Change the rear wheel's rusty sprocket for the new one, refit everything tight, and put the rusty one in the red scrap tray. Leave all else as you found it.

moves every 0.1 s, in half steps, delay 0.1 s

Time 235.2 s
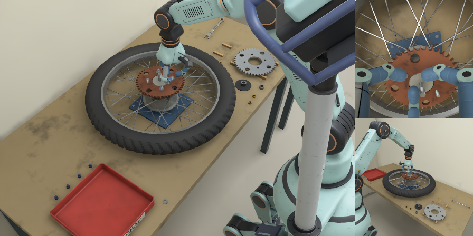C549 R493729500500600499401500483026t500479632i518511632m482510633e556627454

R502512530502504500500
R500510518
hold
R500502500
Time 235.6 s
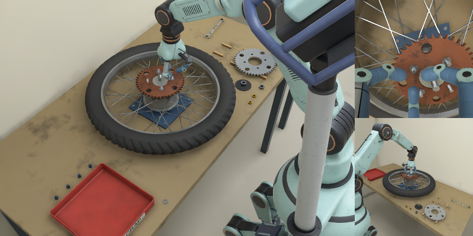C549 R494731506500600500401500486026t500479632i518511632m482510633e554630457

hold
hold
R500512500
R500524500
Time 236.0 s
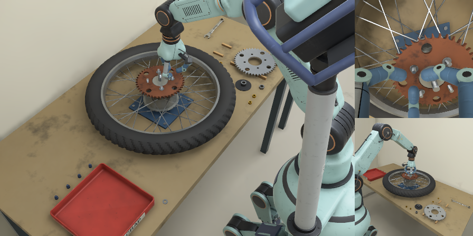C549 R493732506500600500401500486026t500479632i518511632m482510633e554630457

R498530500
R498528500
R500524500
R500518500
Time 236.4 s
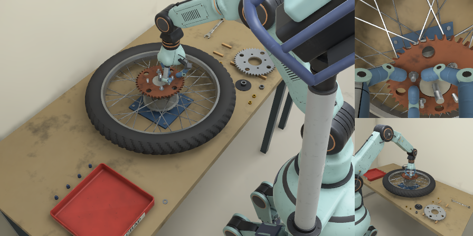C549 R493738506501600500401501486026t500479632i518511632m482510633e553632459

hold
hold
Rt500505500i496498500m504498500
hold
Rt500505500m504498500
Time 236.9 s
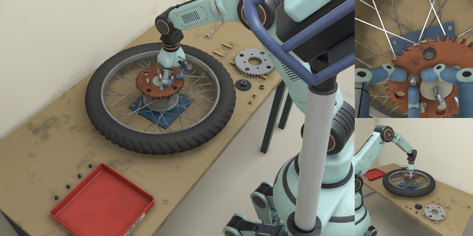C549 R493739506500600500401500486024t500480632i518510632m483510632e552633459

R500502500t500504500i496498500m504498500
Rt500504500i496498500m504498500
Rm504498500
Rt500499500i496498500m504498500
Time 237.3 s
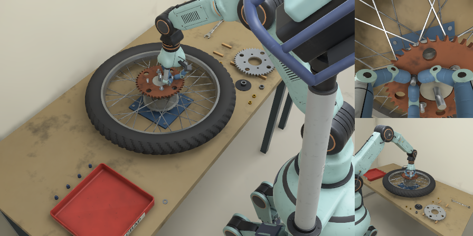C549 R493739506500600500401500486013t500486632i513508632m488507632e552633459

Rt500499500i500499500m501500500
Rt500502499i497498498m503499498
Rt500504498i496498497m504498497
hold
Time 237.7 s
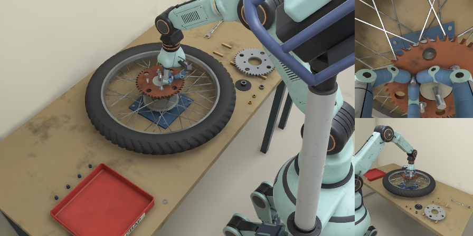C549 R493739506500600500401500486011t500485633i512507632m489506633e552633459

hold
R500498500
R500494500
R500488500
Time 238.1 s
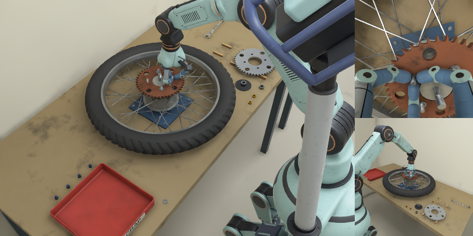C549 R493739506500600500401500486011t500486633i512507632m489506633e552633459

R500484500
R500482500
R500478500
R500476500
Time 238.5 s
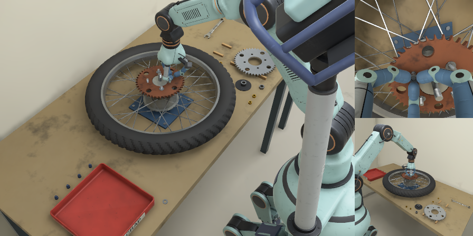C549 R493736506500600500401500486011t500486633i512507632m489506633e553632458

R500478500
R500486500
hold
hold
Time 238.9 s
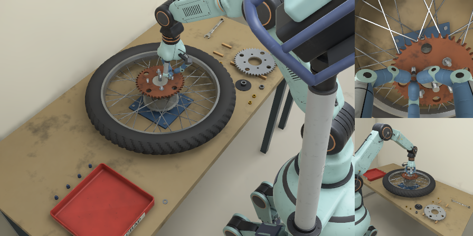C549 R493732506500600500401500486011t500486633i512507632m489506633e554631457

hold
R500494470500496500500
R500488436500490500500
R500486409500486500500
R501488397500484500500
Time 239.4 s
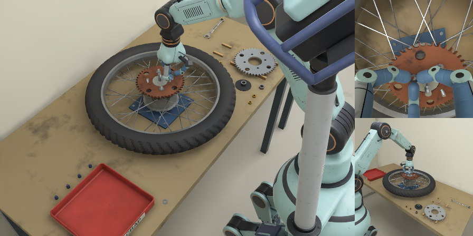C549 R493730499500600500402500482011t500486633i512507632m489506633e556628454

R500490389498482500500
R499490385498482500500
R501490385498480500500
R501490385498478500500
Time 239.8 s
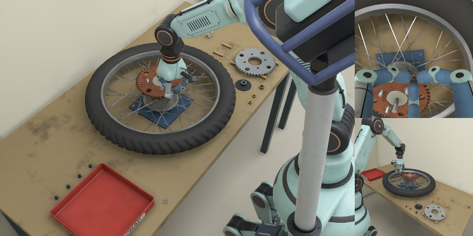C549 R494728476500600501405500470011t500486633i512507632m489506633e561621443

R499490385498476498500
R499492387498476498500
R500506391498476500500
R500524395498476500500
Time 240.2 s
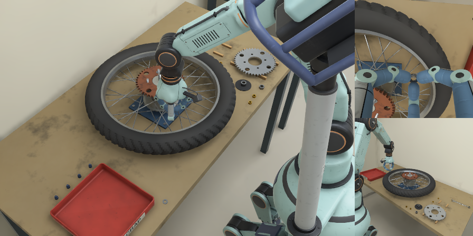C549 R494726450500600501412501453011t500486633i512507632m489506633e566616435

R498552407498480500500
R498578424498482500500
R499592430498482500500
R499590432498482500500
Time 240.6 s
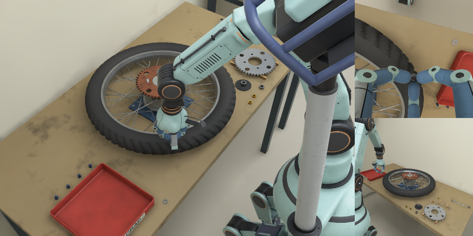C549 R495737430500600500420500440011t500486633i512507632m489506633e561618431

R502586435500482500500
R502582439500484500500
R499572448498486500500
R500564458498488502500
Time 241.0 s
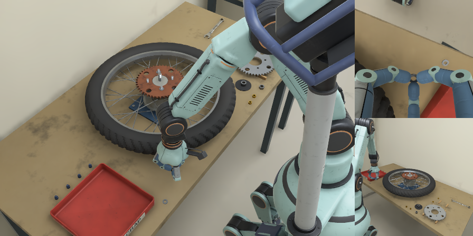C549 R495756416501600501429501430011t500486633i512507632m489506633e548625426

R501556474
R500548486498496500500
R499538494
R500526498500500500500
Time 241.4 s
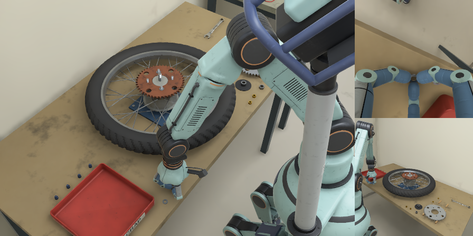C549 R495769409500600500434500425011t500486633i512507632m489506633e539632423

R500512500
R500506500
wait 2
Rt500502499i498499499m502499499
Rt500500501i499500500m501500500
Rt500498500i502501500m498501500
Rt500495500i504502500m496502500
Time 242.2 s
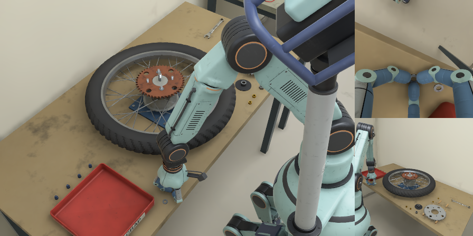C549 R495772409500600500433500425011t500486632i512507632m489506632e537634422

Rt500493500i506504500m493504500
Rt500492502i508504502m492505502
Rt500492502i508504502m492505502
Rt500494503i507503503m493504503
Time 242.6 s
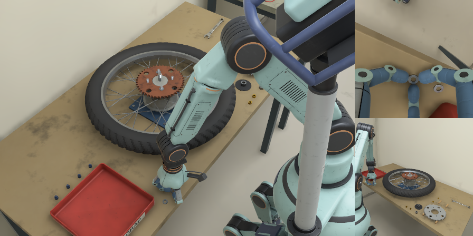C549 R495772409500600500434500425020t500481631i515509630m485508631e536634422

R500488502t500495503
R501462504i504502503m495503503
R501434508t500502500i499500500m501500500
R500410512500498500500t500507497i494497497m506497497
